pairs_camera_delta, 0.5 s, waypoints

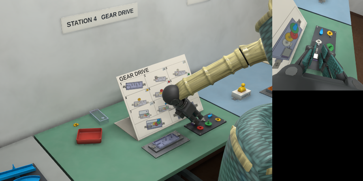R 279 127 1601, 55 47 69, 60 36 -72, 19. Camera 900, -3 -89 -46

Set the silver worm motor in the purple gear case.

position x=-7 y=-17 z=-17 grip=-19
